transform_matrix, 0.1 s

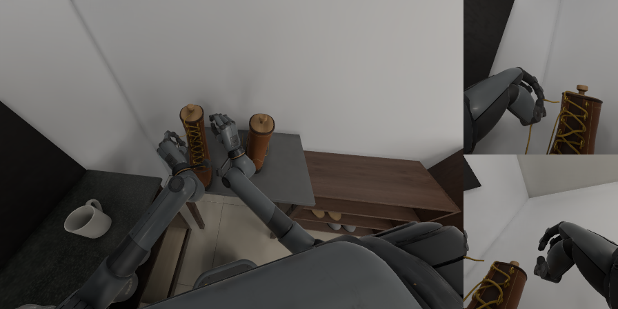R 597 -74 272, 90 42 10, -4 -15 99, 3, tips 17 33 107, 25 60 108, 6 44 75, -13 40 67. L 594 66 224, 95 -18 -25, -31 -69 -65, 0, tips 17 -39 107, 24 -50 109, 6 -44 65, -13 -42 58. Base. Camera 125 -20 630, 62 -17 -76, -27 -96 0
right matrix: -0.431 -0.043 0.902 0.597 0.895 -0.153 0.420 -0.074 0.120 0.987 0.105 0.272; gripper: 0.003; thumb: 0.017 0.033 0.107; index: 0.025 0.060 0.108; middle: 0.006 0.044 0.075; ring: -0.013 0.040 0.067
left matrix: 0.051 -0.305 0.951 0.594 -0.699 -0.691 -0.184 0.066 0.714 -0.655 -0.249 0.224; gripper: 0.000; thumb: 0.017 -0.039 0.107; index: 0.024 -0.050 0.109; middle: 0.006 -0.044 0.065; ring: -0.013 -0.042 0.058
base: 0.000 0.000 0.000

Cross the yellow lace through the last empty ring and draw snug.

right matrix: -0.428 -0.057 0.902 0.605 0.896 -0.161 0.415 -0.068 0.121 0.985 0.120 0.254; thumb: 0.017 0.032 0.107; index: 0.025 0.061 0.108; middle: 0.006 0.043 0.075; ring: -0.013 0.040 0.066
left matrix: 0.136 -0.293 0.946 0.593 -0.629 -0.763 -0.146 0.051 0.765 -0.576 -0.288 0.227; thumb: 0.018 -0.043 0.106; index: 0.024 -0.046 0.106
